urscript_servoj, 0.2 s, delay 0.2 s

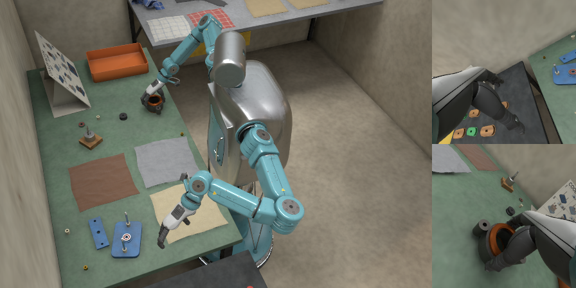R joints 76 103 -115 109 75 -10 2, 312 -502 39, 1 0 -100, 99 16 1, 83, tips 16 -3 125, 22 95 126, 4 95 125. L joints 119 93 -101 131 63 -84 65, 400 430 282, 0 0 -100, -88 -47 0, 96, tips 15 12 123, 21 -106 124, 4 -106 125. Torso joints 345. Base. Camera 511 1161 1512, -21 -65 -73, -96 28 3
servoj([1.3238, 1.8030, -2.0085, 1.9067, 1.3141, -0.1671, 0.0428]) # right
rq_move(35) # right
set_thumb([0.016, -0.003, 0.125]) # right
set_index([0.022, 0.095, 0.126]) # right
set_middle([0.004, 0.095, 0.125]) # right
servoj([2.0746, 1.6207, -1.7619, 2.2831, 1.1076, -1.4725, 1.1399]) # left
rq_move(0) # left
set_thumb([0.015, 0.012, 0.123]) # left
set_index([0.021, -0.106, 0.124]) # left
set_middle([0.004, -0.106, 0.125]) # left
set_torso([0.345])
set_base([0.000, 0.000, 0.0000])

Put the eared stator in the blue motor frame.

servoj([1.3151, 1.8311, -1.9604, 1.9366, 1.3513, -0.2120, 0.0072]) # right
rq_move(75) # right
set_thumb([0.017, 0.050, 0.120]) # right
set_index([0.021, 0.058, 0.123]) # right
set_middle([0.004, 0.074, 0.122]) # right
servoj([2.0748, 1.6269, -1.7617, 2.2834, 1.1078, -1.4697, 1.1350]) # left
set_base([0.000, 0.000, -0.0004])
